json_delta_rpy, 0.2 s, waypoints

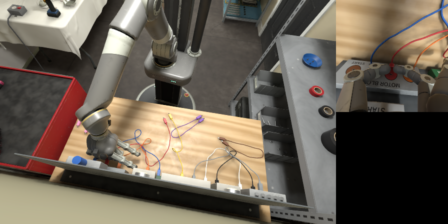R 686 -59 913, 31 3 -95, -20 98 -3, 5, tips 0 -16 158, 30 127 155, 0 13 160, -30 125 156. Base. Camera 760 216 1666, -45 -11 -89, -30 95 3

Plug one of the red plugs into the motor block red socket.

{"arm": {"position": {"x": 5.0, "y": 1.1, "z": -0.1}, "grip": 0.00, "thumb": {"thumb_x": 0.0, "thumb_y": 20.9, "thumb_z": -15.4}, "index": {"index_x": 0.0, "index_y": -0.3, "index_z": 0.3}, "middle": {"middle_x": 0.0, "middle_y": -32.7, "middle_z": -24.7}, "ring": {"ring_x": 0.0, "ring_y": 0.8, "ring_z": -0.6}}, "base": {"forward": 0.2, "left": 0.0, "turn_left": 0.0}}
